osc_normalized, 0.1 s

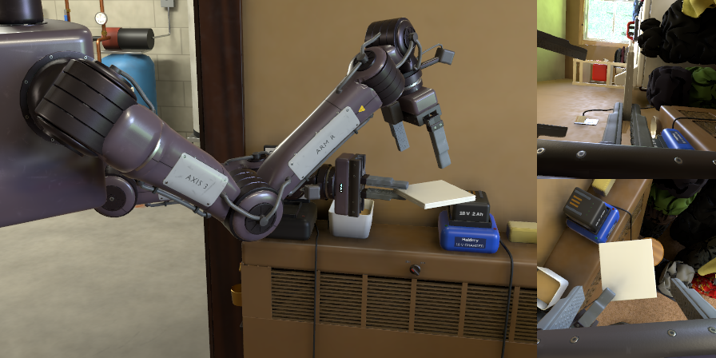R 650 -250 244, 35 -7 -93, -18 -98 0, 110. L 644 -210 162, 56 -83 0, 0 0 -100, 9. Camera -173 -1022 556, 52 80 -31, 84 -55 -1

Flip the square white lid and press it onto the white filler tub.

[0.000, 0.000, 0.000, 0.000, 0.000, 0.000, -1.00, 0.000, 0.000, 0.000, 0.000, 0.000, 0.000, 1.00]
